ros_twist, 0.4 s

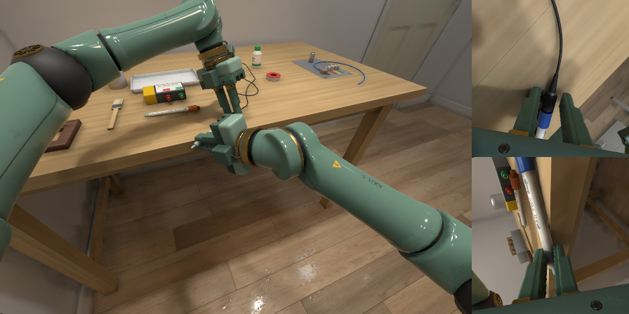R 563 261 8, 14 93 -35, -2 -35 -94, 11. L 696 257 19, -2 -35 -94, -13 -93 35, 24. Camera 296 39 274, 65 34 -68, 46 -89 0

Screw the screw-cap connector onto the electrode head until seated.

right_twist: {linear: {x: -0.002, y: 0.002, z: 0.000}, angular: {x: 0.00, y: 0.00, z: 0.00}}
right_gripper: {position: 0.000}
left_twist: {linear: {x: -0.002, y: -0.015, z: 0.001}, angular: {x: 1.59, y: -0.22, z: 0.05}}
left_gripper: {position: 0.021}
